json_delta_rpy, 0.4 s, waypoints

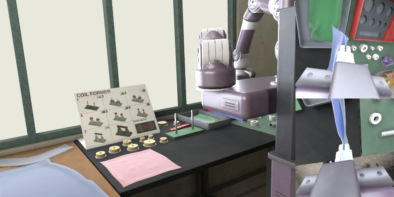R 385 -231 183, 0 1 -100, 8 -100 -1, 2. L 560 -219 183, 15 -34 -93, 8 -93 35, 2. Base. Camera -649 750 460, 90 -39 -18, -41 -91 -7

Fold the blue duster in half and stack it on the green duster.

{"right": {"position": {"x": -2.2, "y": -0.1, "z": 0.9}, "rotation": {"roll": 0.0, "pitch": -0.1, "yaw": 0.0}, "grip": 0.00}, "left": {"position": {"x": -2.4, "y": 0.0, "z": 1.3}, "rotation": {"roll": 0.0, "pitch": -0.1, "yaw": 0.0}, "grip": 0.00}, "base": {"forward": 10.5, "left": 0.0, "turn_left": 0.0}}
